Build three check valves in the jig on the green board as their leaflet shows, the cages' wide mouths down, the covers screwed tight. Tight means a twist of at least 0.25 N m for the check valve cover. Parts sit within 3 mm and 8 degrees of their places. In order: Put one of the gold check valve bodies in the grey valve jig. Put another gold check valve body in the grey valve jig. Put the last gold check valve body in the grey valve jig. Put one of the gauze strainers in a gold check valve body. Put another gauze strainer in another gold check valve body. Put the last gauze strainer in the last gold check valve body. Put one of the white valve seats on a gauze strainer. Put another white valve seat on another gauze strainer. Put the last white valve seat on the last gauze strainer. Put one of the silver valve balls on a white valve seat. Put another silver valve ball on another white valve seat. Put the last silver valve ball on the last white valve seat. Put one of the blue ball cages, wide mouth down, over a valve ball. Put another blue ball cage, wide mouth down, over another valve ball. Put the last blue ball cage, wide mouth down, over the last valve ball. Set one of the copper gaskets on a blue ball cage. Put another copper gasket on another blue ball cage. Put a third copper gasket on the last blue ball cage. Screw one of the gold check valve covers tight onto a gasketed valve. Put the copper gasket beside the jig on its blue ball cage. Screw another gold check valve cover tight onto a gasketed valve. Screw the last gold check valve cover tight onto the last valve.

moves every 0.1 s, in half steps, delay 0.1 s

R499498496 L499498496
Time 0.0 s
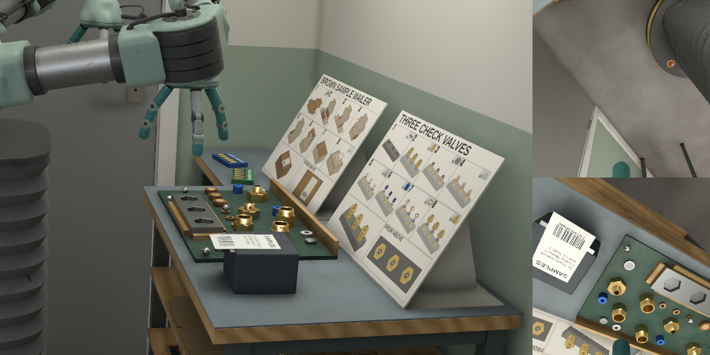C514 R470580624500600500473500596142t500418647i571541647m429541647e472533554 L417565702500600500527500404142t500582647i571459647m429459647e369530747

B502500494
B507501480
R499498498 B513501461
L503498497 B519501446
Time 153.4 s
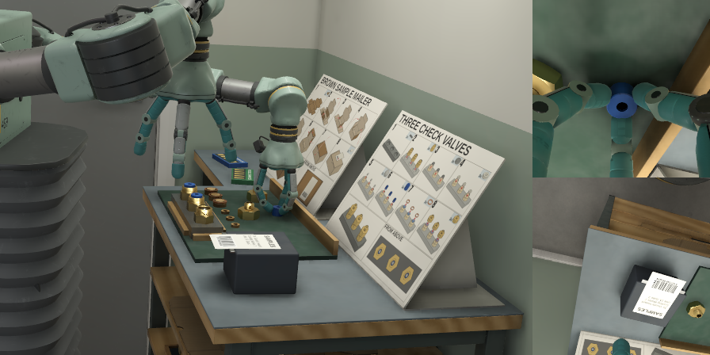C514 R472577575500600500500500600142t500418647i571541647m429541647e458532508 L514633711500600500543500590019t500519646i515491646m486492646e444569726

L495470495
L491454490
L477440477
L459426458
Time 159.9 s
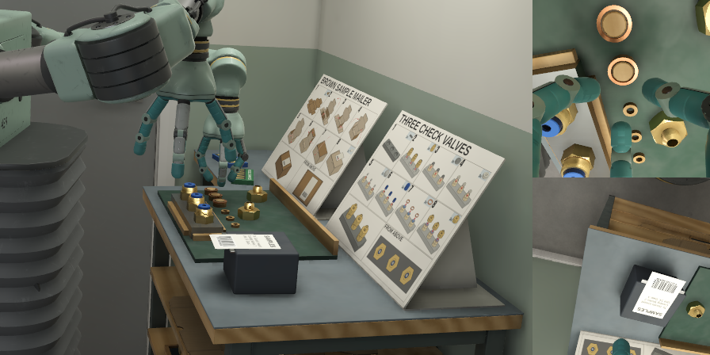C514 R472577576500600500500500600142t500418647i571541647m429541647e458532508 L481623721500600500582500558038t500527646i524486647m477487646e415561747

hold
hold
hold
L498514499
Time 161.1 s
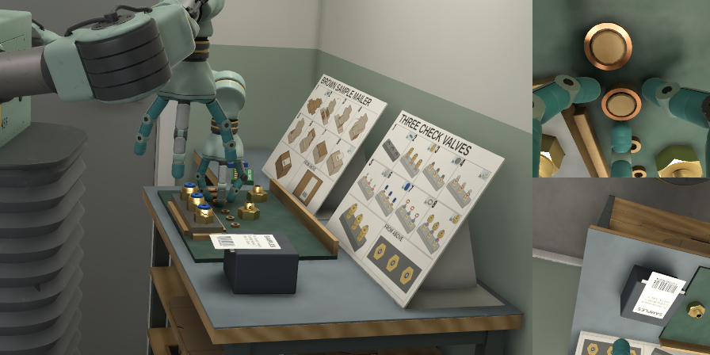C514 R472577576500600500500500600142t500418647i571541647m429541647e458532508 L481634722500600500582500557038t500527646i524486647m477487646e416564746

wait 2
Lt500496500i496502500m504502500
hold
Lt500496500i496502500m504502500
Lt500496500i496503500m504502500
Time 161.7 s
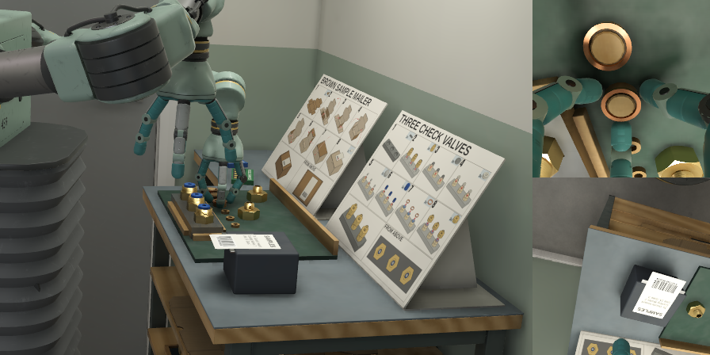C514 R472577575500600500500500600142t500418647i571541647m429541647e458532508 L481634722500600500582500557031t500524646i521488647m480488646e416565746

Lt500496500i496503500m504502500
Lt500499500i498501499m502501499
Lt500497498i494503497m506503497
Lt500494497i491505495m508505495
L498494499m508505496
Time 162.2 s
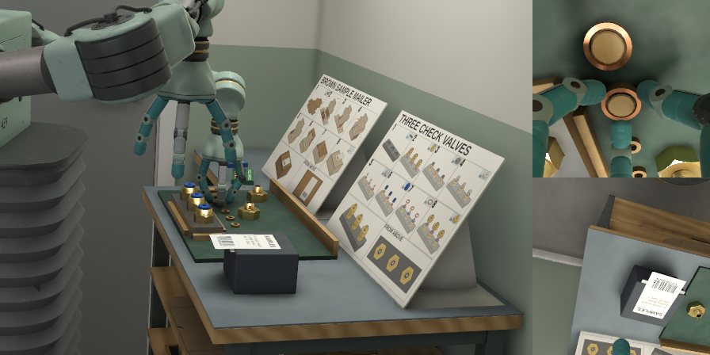C514 R472577575500600500500500600142t500418647i571541647m429541647e458532508 L481634722500600500582500557028t500522646i519489646m481489646e416565746

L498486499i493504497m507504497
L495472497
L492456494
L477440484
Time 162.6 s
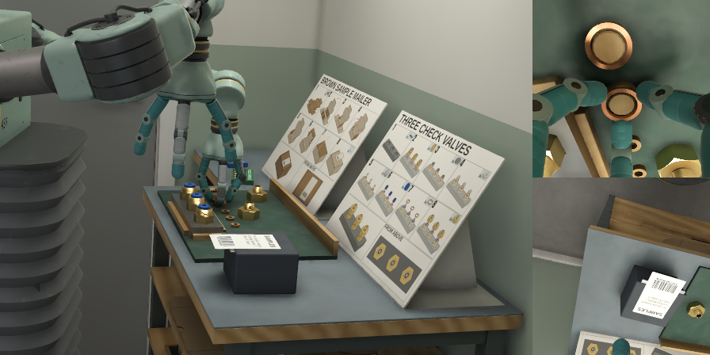C514 R472577576500600500500500600142t500418647i571541647m429541647e458532508 L481632722500600500582500557027t500522646i518489646m481490646e415563746

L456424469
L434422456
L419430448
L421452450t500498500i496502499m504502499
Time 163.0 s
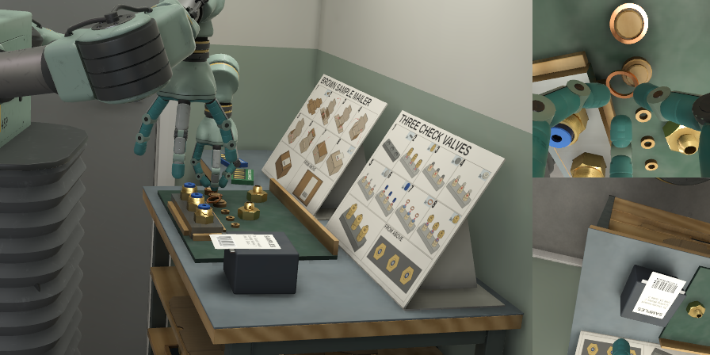C514 R472577575500600500500500600142t500418647i571541647m429541647e458532508 L475622717500600500582499557015t500517644i513492644m487492644e410559749

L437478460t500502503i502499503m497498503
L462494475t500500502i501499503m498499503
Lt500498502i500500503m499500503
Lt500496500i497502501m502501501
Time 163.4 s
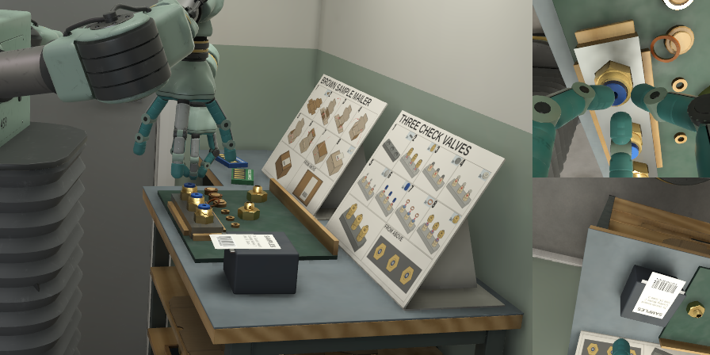C514 R472577575500600500500500600142t500418647i571541647m429541647e458532508 L466618711500600500582499557017t500517646i514492646m486492646e407558750

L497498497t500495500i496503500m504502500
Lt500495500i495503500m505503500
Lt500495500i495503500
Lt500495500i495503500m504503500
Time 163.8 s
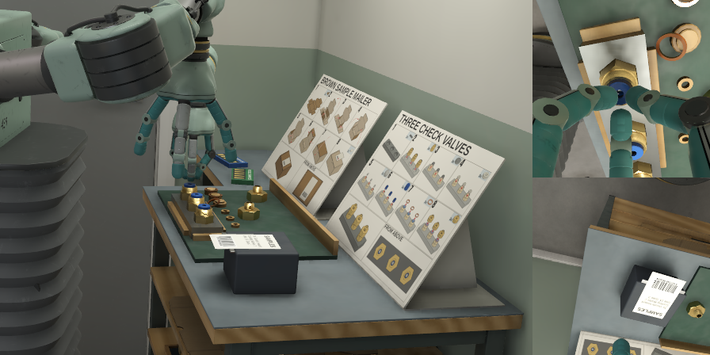C514 R472577576500600500500500600142t500418647i571541647m429541647e458532508 L465618711500600500582500557006t500511647i509495647m490494647e407558750

L500496500t500505500i505497500m496498500
L508496506t500515500i514492499m488493500
L520498511t500520500i519489499m482489500
L535500521t500515500
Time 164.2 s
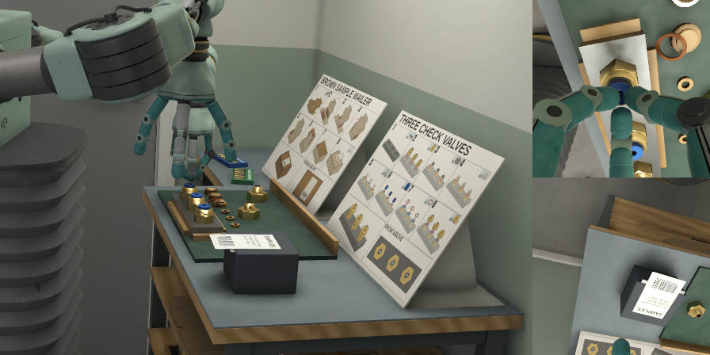C514 R472577575500600500500500600142t500418647i571541647m429541647e458532508 L466618712500600500582500557019t500519647i515492647m485492647e407558750

L547502528t500508500
L558508537500502500500
L563514540
L558522536
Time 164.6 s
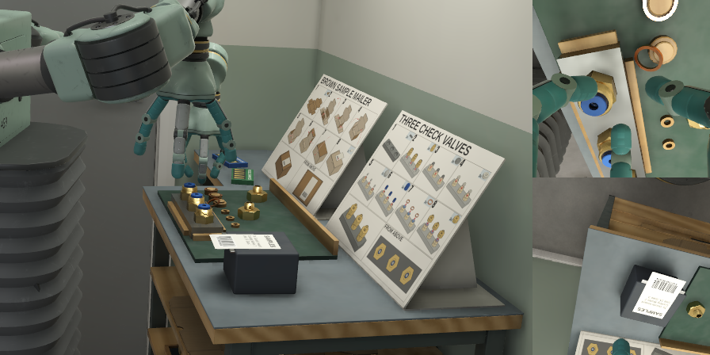C514 R472577575500600500500500600142t500418647i571541647m429541647e458532508 L473619716500600500582500557044t500530647i526485646m474485647e412559748

L545526527
L525528516
L510524507
L502514501
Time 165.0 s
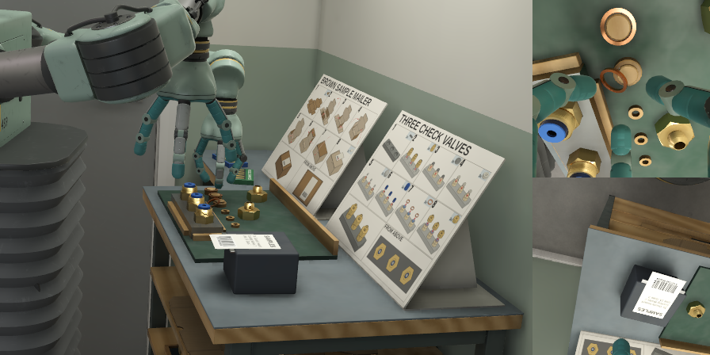C514 R472577576500600500500500600142t500418647i571541647m429541647e458532508 L481624721499600500583501556045t500530647i526485646m473484647e415561747

L500506500
hold
hold
hold
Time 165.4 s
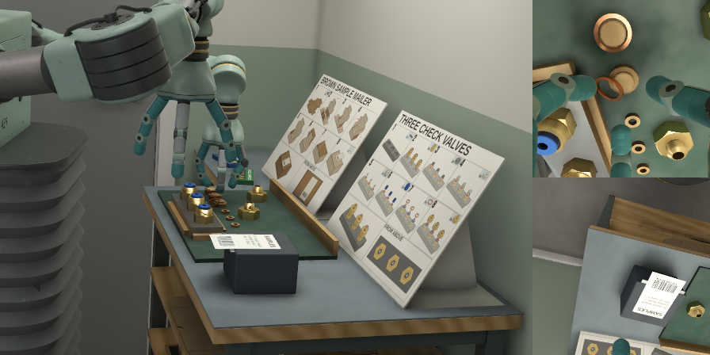C514 R472577575500600500500500600142t500418647i571541647m429541647e458532508 L481625721500600500583500556045t500530647i526485646m473484647e415562747

L497500497
L497514497
L497530497500502500500
L497540497
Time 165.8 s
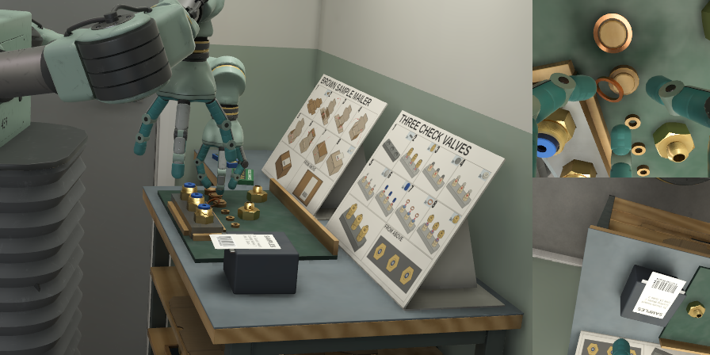C514 R472577575500600500500500600142t500418647i571541647m429541647e458532508 L481627721500600500583500556045t500530647i526485646m473484647e415562747

L498542499
L499534498
L499524498
hold
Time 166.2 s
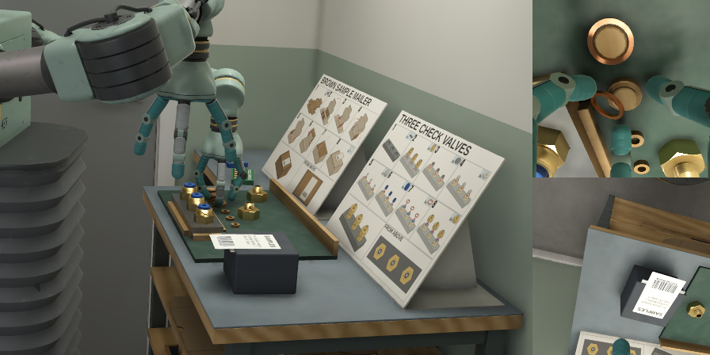C514 R472577576500600500500500600142t500418647i571541647m429541647e458532508 L481634721500600500583500556045t500530647i526485646m473484647e416565746

L498504499
hold
L498498499
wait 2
Lt500495500i496502500m504503500
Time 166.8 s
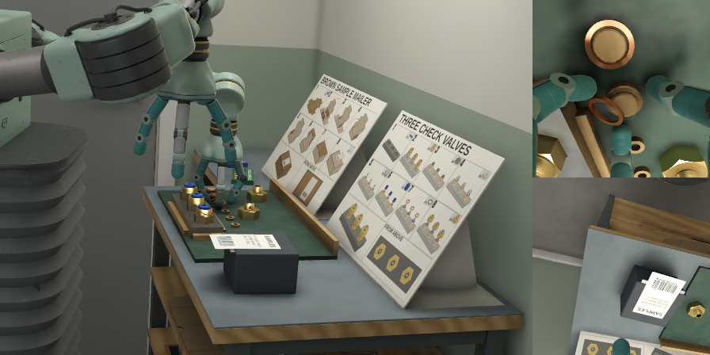C514 R472577575500600500500500600142t500418647i571541647m429541647e458532508 L481635721500600500583500556045t500530647i526485646m473484647e416565746

L500496500
Lt500499500i499500500m502501500
Lt500495498i494503498m507504497
Lt500499500i499501500m501501500
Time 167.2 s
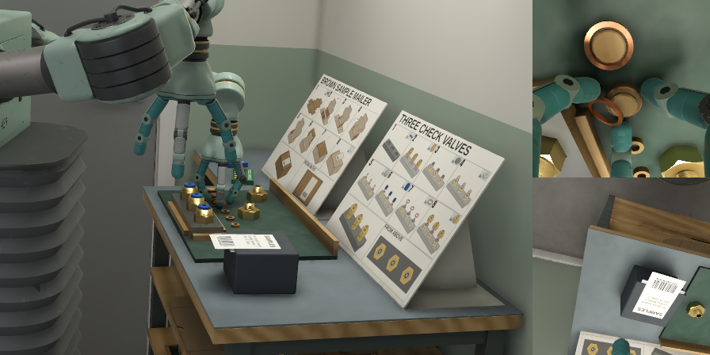C514 R472577575500600500500500600142t500418647i571541647m429541647e458532508 L481635721500600500583500556037t500526646i523486646m477487646e416565746

hold
Lm500499501
Lt500501500
L497492497i499500501
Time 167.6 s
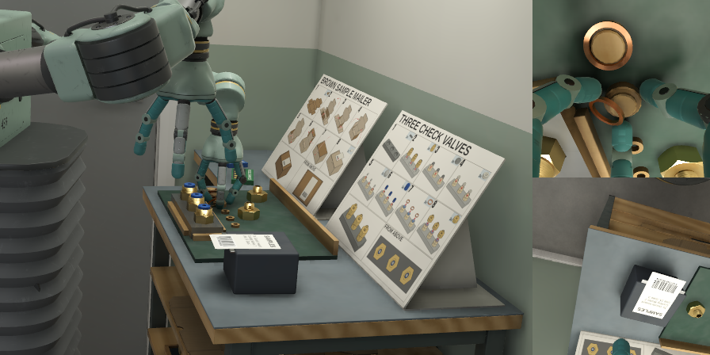C514 R472577575500600500500500600142t500418647i571541647m429541647e458532508 L481635721500600500583500556036t500525647i523487646m477487647e416565746

L497486497
L498478499i498500500
L499472498m502500499
L499468498
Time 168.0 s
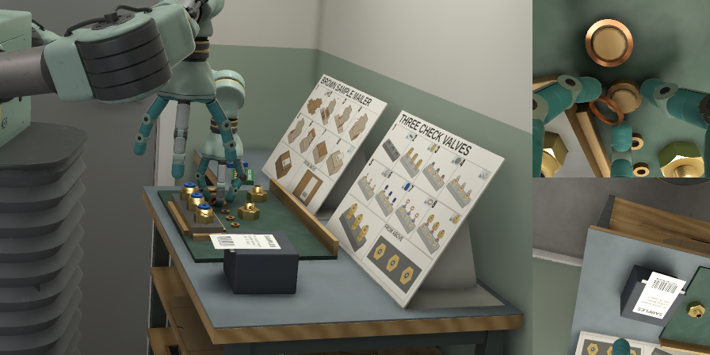C514 R472577576500600500500500600142t500418647i571541647m429541647e458532508 L481632721500600500583500556036t500526646i523487647m477487647e416564746

L498468499
L498476499i498500499
hold
hold
